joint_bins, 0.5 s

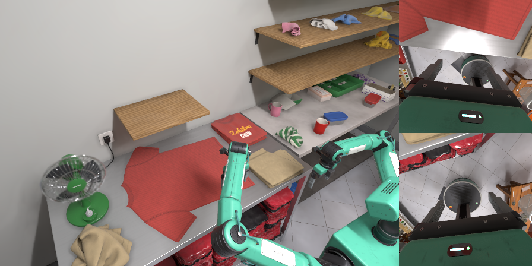R joints 112 38 -82 123 -63 98 -92, 408 -118 997, 0 0 -100, 0 -100 0, 110. L joints 135 49 -115 95 -61 98 -138, 559 310 1061, 0 0 -100, 0 -100 0, 110. Torso joints 458. Base. Camera -58 838 1974, 69 -38 -61, -48 -88 1

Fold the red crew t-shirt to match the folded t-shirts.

128 128 128 128 128 128 128 255 128 128 128 128 128 128 128 255 128 124 253 128
